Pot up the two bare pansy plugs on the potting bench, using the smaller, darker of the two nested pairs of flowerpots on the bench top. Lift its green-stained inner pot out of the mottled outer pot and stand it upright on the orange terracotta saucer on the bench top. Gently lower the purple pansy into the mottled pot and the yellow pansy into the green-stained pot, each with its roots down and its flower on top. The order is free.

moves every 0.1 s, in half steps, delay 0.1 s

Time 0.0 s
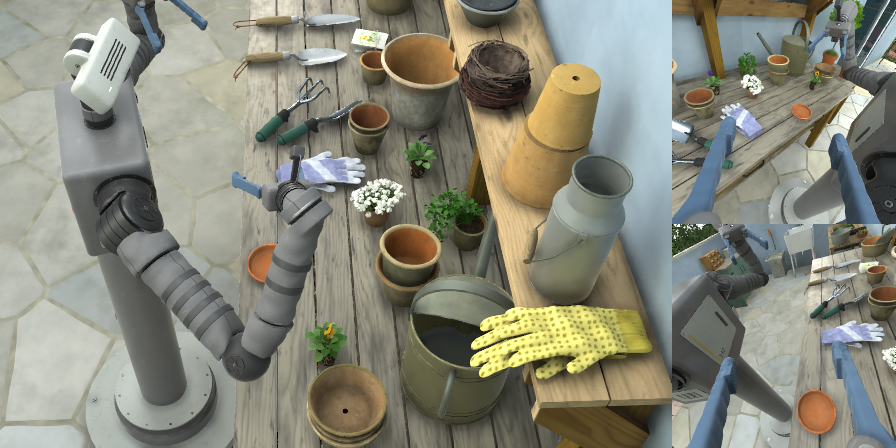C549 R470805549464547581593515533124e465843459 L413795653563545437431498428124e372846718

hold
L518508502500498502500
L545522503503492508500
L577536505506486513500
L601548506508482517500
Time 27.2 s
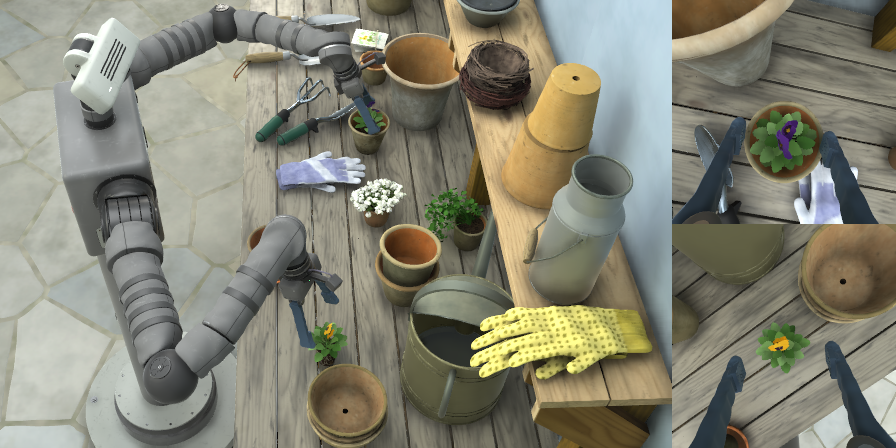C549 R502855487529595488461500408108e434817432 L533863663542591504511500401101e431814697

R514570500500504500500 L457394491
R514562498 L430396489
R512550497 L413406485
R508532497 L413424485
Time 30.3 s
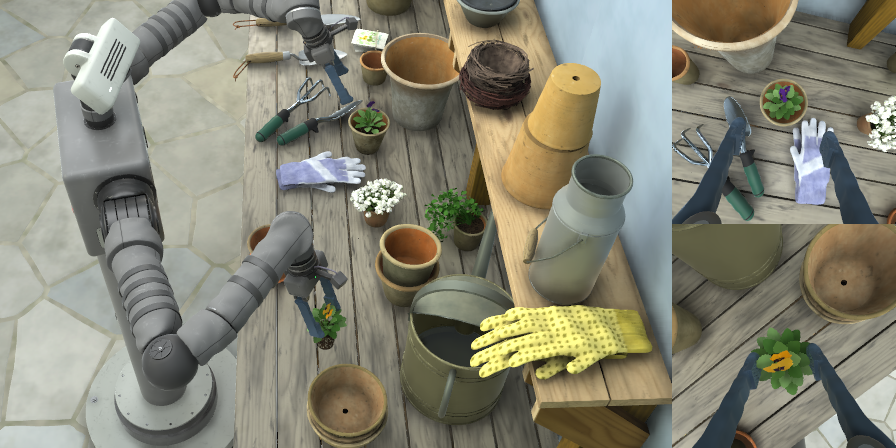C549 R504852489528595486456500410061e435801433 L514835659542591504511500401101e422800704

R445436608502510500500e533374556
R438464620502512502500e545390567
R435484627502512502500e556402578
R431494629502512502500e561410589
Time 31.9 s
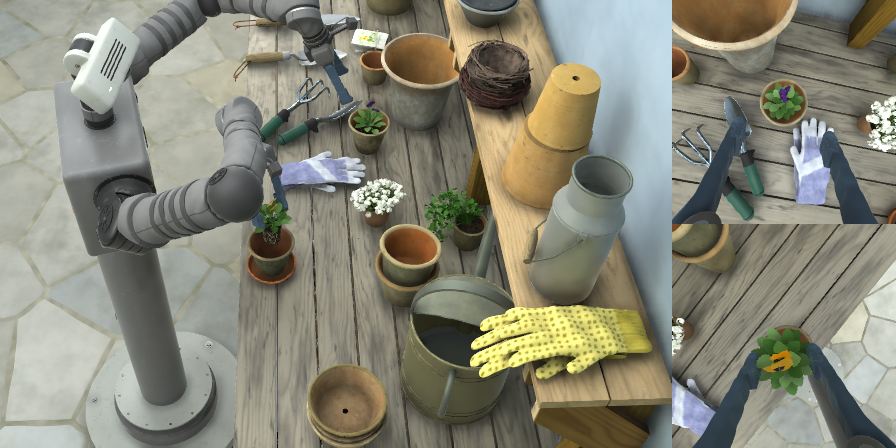C549 R471842551524595480437500422061e463752486 L514835660542591504511500401101e422800704

R502526500
R504554500
R504576500
R502582502e543536525
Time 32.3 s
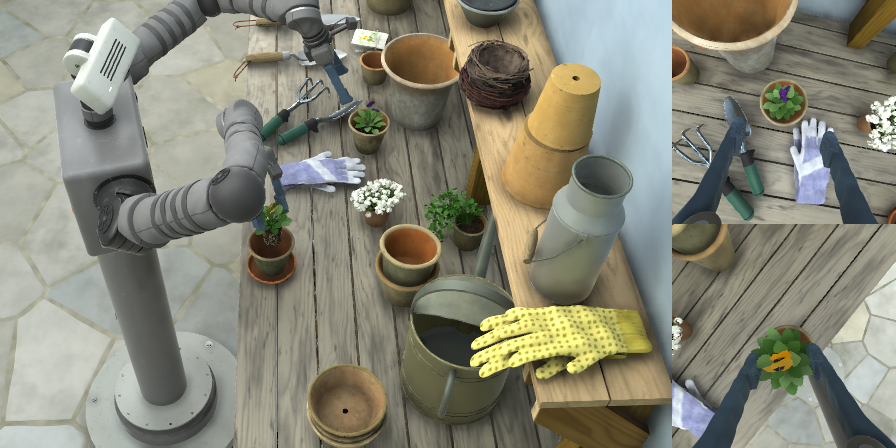C549 R471845551524595480437500422061e464753487 L514835660542590504511500401101e422800705

R500570500
R500556500
R500540500
R500530500
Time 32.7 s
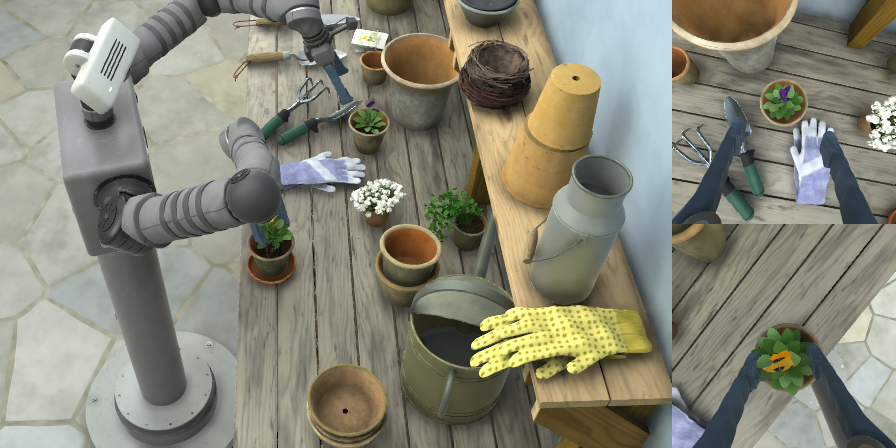C549 R472857551524595480437500422061e471759491 L514835660542590504511500401101e422800704

R500520500
hold
hold
hold
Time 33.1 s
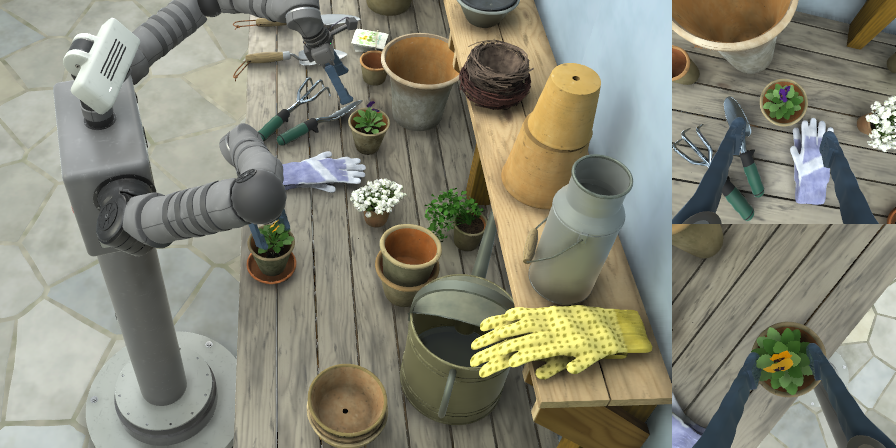C549 R472861552525595481437500422061e472760492 L514835660542590504511500401101e422800704

R500504500500500502531
hold
hold
hold
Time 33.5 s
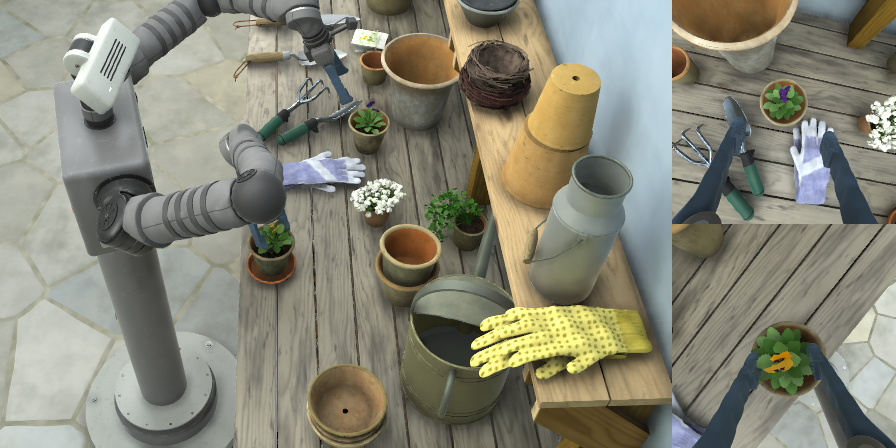C549 R472861552525595481437501422063e472760492 L514835660542590504511500401101e422800704

hold
hold
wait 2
R498476498
R498450498
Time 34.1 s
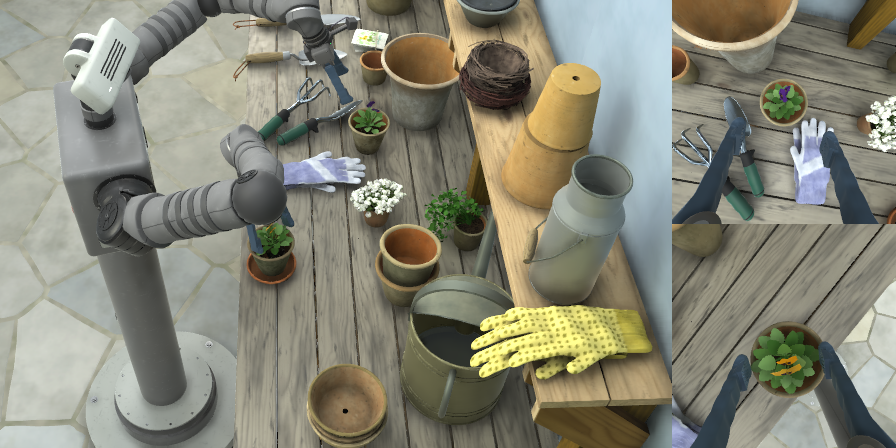C549 R472862552524595481437500422092e473761492 L514835660542590504511500401101e422800705

R496422499e462466470
R494404497e453460465
R489394495e447460464
R485394494e445460466
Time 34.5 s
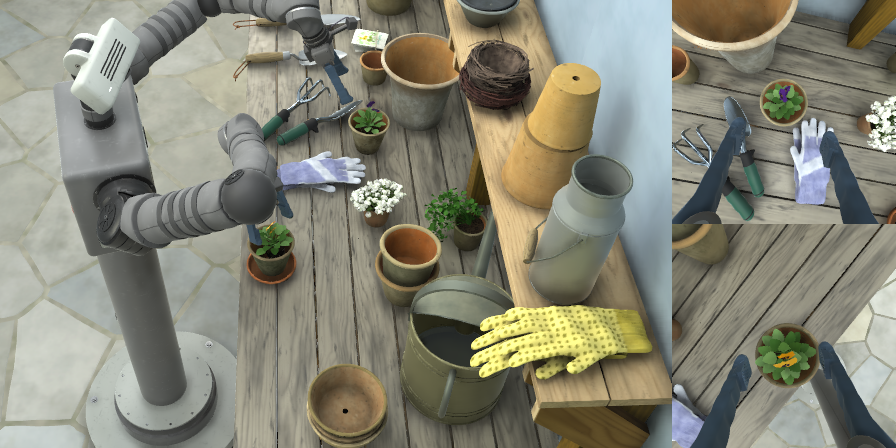C549 R471851551524595481437500422092e467756488 L514835660542590504511500401101e422800705

R485408492
R487428494
R491456495
R494478497
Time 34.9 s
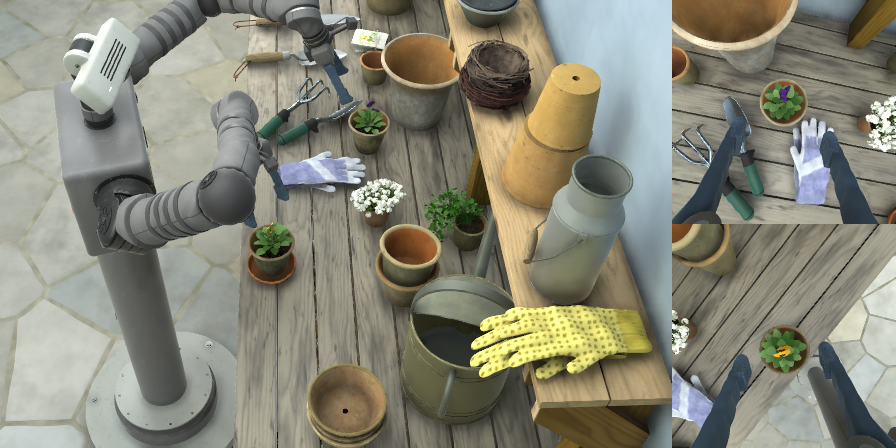C549 R469835550524595481437500422092e459750483 L514835660542590504511500401101e422800705

hold
hold
hold
hold
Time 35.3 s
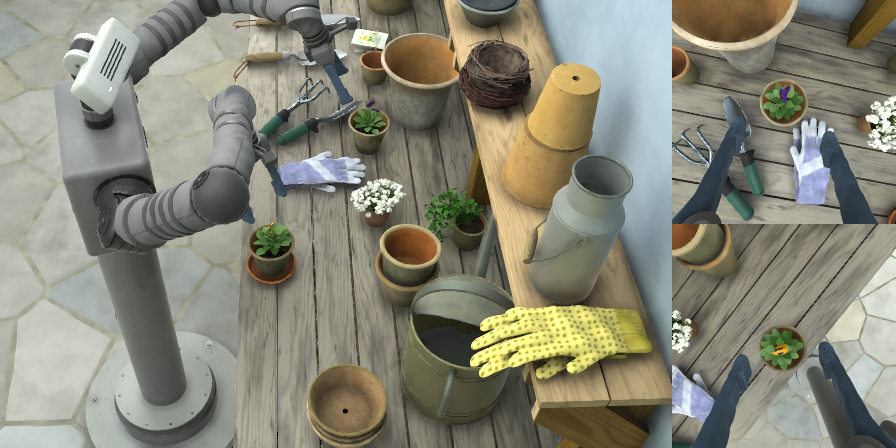C549 R468833550524595481437500422092e457749482 L514835660542590504511500401101e422800705

hold
hold
hold
hold
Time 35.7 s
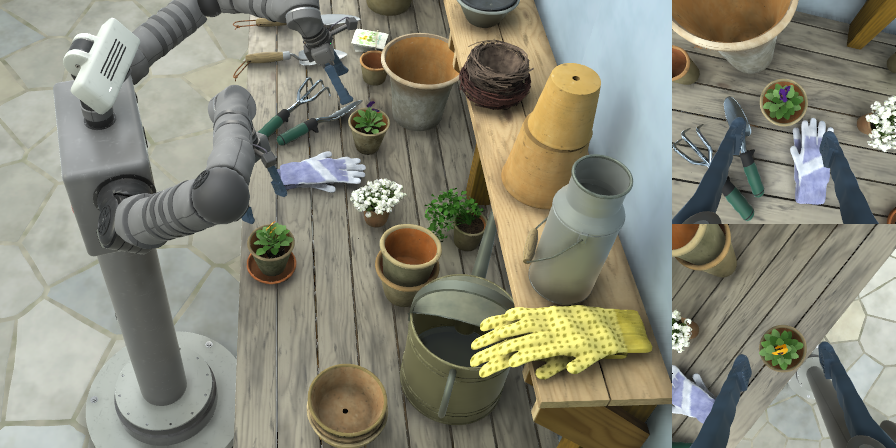C549 R468833550524595481437500422092e457749482 L514835660542590504511500401101e422800705

hold
hold
hold
hold
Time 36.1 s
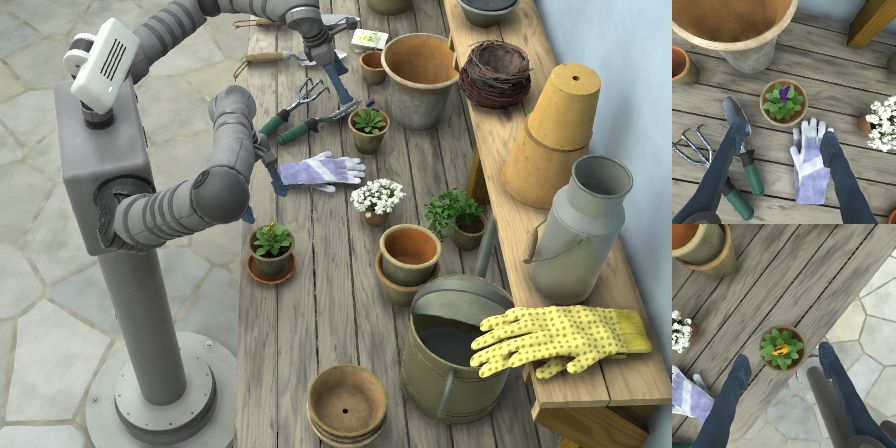C549 R468833550524595481437500422092e457749482 L514835660542590504511500401101e422800705

done
